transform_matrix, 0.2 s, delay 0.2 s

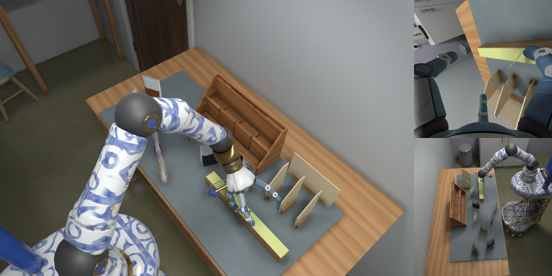R 506 -137 167, -7 -71 -70, 76 42 -50, 132, tips 0 -59 146, 70 40 139, -71 42 146. Base. Camera 117 -352 1078, 41 45 -79, 74 -67 0
matrix: -0.648 0.759 -0.068 0.506 0.567 0.421 -0.708 -0.137 -0.509 -0.497 -0.703 0.167; gripper: 0.132; thumb: 0.000 -0.059 0.146; index: 0.070 0.040 0.139; middle: -0.071 0.042 0.146
base: 0.000 0.000 0.000

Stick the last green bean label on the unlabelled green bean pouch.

matrix: -0.471 0.869 -0.155 0.523 0.718 0.275 -0.640 -0.080 -0.513 -0.412 -0.753 0.182; gripper: 0.122; index: 0.056 0.032 0.146; middle: -0.071 0.041 0.147
